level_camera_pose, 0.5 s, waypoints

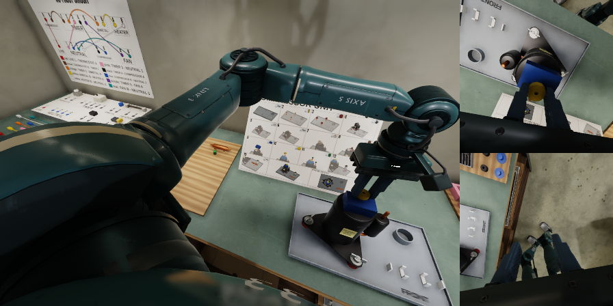R 470 275 -105, -1 100 -1, 12 -1 -99, 48. L 310 357 272, 0 100 0, -98 0 20, 25. Base. Head 48 41. Camera 553, 0 66 75, 100 0 0
R618569224499600499512499401048 L577589318500600500402500520025 B500500500 E500500

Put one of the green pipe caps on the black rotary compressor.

L577589318500600500402500520036
